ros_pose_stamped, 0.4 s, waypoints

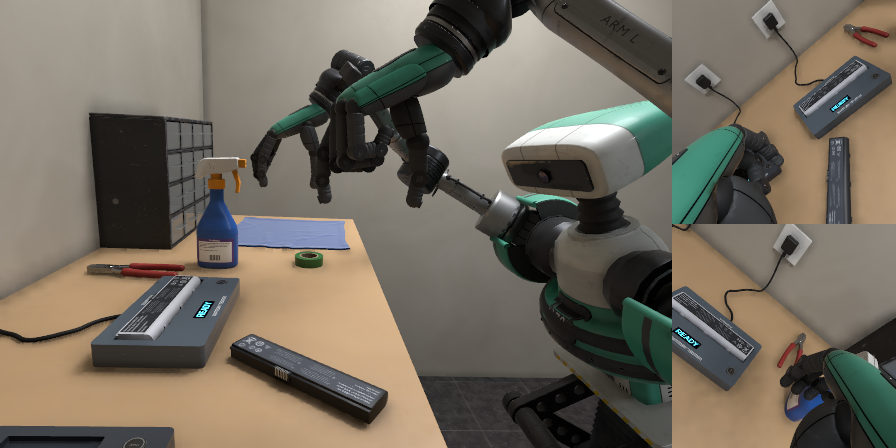R 658 -69 197, 0 4 -100, 100 8 1, 73, tips 15 3 125, 21 91 126, 4 91 125, -12 92 122, -27 94 108. L 558 241 224, -1 -3 -100, -100 7 1, 50, tips 15 -2 125, 15 -91 125, 6 -44 74, -10 -40 67, -21 -39 59. Camera 611 629 278, -5 -97 -22, -100 5 5
right_pose: {position: {x: 0.6578, y: -0.0687, z: 0.1968}, orientation: {x: -0.678, y: -0.735, z: -0.015, w: 0.012}}
right_gripper: {position: 0.0726}
right_thumb: {thumb_x: 0.0150, thumb_y: 0.0034, thumb_z: 0.1249}
right_index: {index_x: 0.0210, index_y: 0.0907, index_z: 0.1256}
right_middle: {middle_x: 0.0040, middle_y: 0.0913, middle_z: 0.1253}
right_ring: {ring_x: -0.0125, ring_y: 0.0921, ring_z: 0.1217}
right_little: {little_x: -0.0273, little_y: 0.0936, little_z: 0.1076}
left_pose: {position: {x: 0.5580, y: 0.2406, z: 0.2236}, orientation: {x: 0.682, y: -0.732, z: 0.007, w: 0.014}}
left_gripper: {position: 0.0499}
left_thumb: {thumb_x: 0.0154, thumb_y: -0.0023, thumb_z: 0.1245}
left_index: {index_x: 0.0148, index_y: -0.0908, index_z: 0.1252}
left_middle: {middle_x: 0.0061, middle_y: -0.0437, middle_z: 0.0744}
left_ring: {ring_x: -0.0100, ring_y: -0.0401, ring_z: 0.0666}
left_little: {little_x: -0.0211, little_y: -0.0386, little_z: 0.0594}

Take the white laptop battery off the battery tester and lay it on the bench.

right_pose: {position: {x: 0.7242, y: -0.0396, z: 0.1295}, orientation: {x: -0.657, y: -0.753, z: -0.034, w: 0.020}}
right_gripper: {position: 0.0742}
right_thumb: {thumb_x: 0.0151, thumb_y: 0.0019, thumb_z: 0.1249}
right_index: {index_x: 0.0210, index_y: 0.0914, index_z: 0.1256}
right_middle: {middle_x: 0.0040, middle_y: 0.0908, middle_z: 0.1253}
right_ring: {ring_x: -0.0125, ring_y: 0.0920, ring_z: 0.1217}
right_little: {little_x: -0.0272, little_y: 0.0936, little_z: 0.1078}
left_pose: {position: {x: 0.6519, y: 0.2257, z: 0.1835}, orientation: {x: 0.664, y: -0.748, z: 0.019, w: 0.020}}
left_gripper: {position: 0.0502}
left_thumb: {thumb_x: 0.0153, thumb_y: -0.0020, thumb_z: 0.1245}
left_index: {index_x: 0.0147, index_y: -0.0909, index_z: 0.1251}
left_middle: {middle_x: 0.0054, middle_y: -0.0437, middle_z: 0.0741}
left_ring: {ring_x: -0.0100, ring_y: -0.0402, ring_z: 0.0657}
left_little: {little_x: -0.0207, little_y: -0.0386, little_z: 0.0594}
